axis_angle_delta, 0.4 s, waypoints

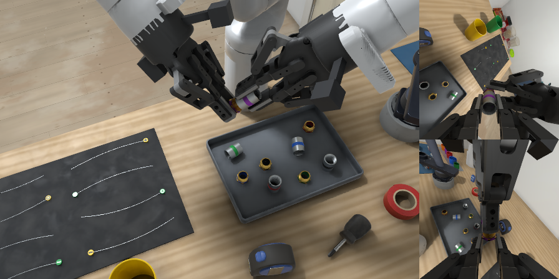R 254 -305 222, 11 74 -67, 92 17 34, 21. L 237 -260 244, 36 -65 -67, 8 -69 72, 22. Camera 568 -180 664, -48 -22 -85, -40 92 -2

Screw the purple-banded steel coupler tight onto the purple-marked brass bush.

right position: -0.1 0.0 0.0; rotation: 0.11 -0.13 0.99 0.2; gripper: 0.0
left position: 0.0 0.0 0.1; rotation: 0.35 -0.66 -0.67 46.8; gripper: 0.0
